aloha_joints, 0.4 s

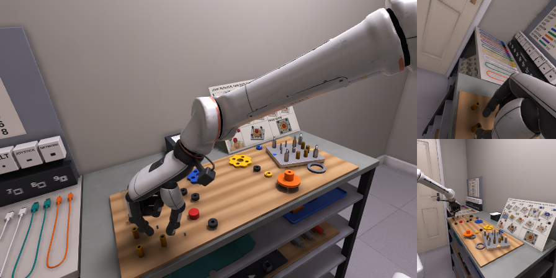R joints -20 6 111 25 38 -65, 566 282 864, 3 3 -100, 64 77 4, 13, tips 22 43 176, 22 91 178, 9 62 105, -14 57 94, -30 56 84. Torso joints 332. Base. Camera 187 414 1257, 71 -56 -42, -65 -76 -8
[-0.352, 0.100, 1.938, 0.444, 0.669, -1.130, 0.09, 0.022, 0.043, 0.176, 0.022, 0.091, 0.178, 0.009, 0.062, 0.105, -0.014, 0.057, 0.094, -0.030, 0.056, 0.084, 0.332, 0.000, 0.000, 0.000]

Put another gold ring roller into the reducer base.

[-0.352, 0.115, 1.956, 0.478, 0.639, -1.154, 0.09, 0.022, 0.042, 0.176, 0.022, 0.090, 0.178, 0.009, 0.062, 0.105, -0.014, 0.057, 0.094, -0.030, 0.056, 0.084, 0.332, 0.000, 0.000, 0.000]
